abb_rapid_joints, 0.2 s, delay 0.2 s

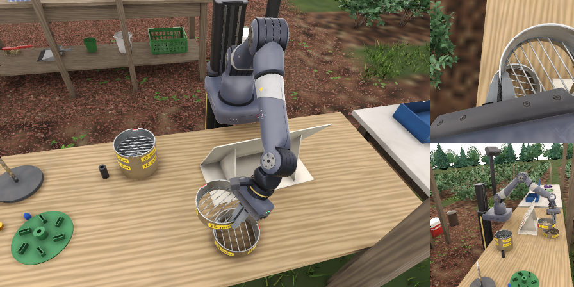R joints 8 57 62 -34 51 80, 665 -181 150, 18 -46 -87, -93 -36 0, 5. Torso joints 573. Base. Camera 994 -352 835, -67 20 -72, 23 97 5
MoveAbsJ [8.0,56.9,61.6,-33.6,51.3,80.1], vmax, fine, tool0;
g_MoveTo 4.6;
Set_torso [573.0];
Set_base [0.0,0.0,0.0];

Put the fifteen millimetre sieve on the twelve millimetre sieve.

MoveAbsJ [16.3,54.6,61.4,-32.9,53.9,79.5], vmax, fine, tool0;
g_MoveTo 0.0;
Set_base [0.0,0.2,0.0];
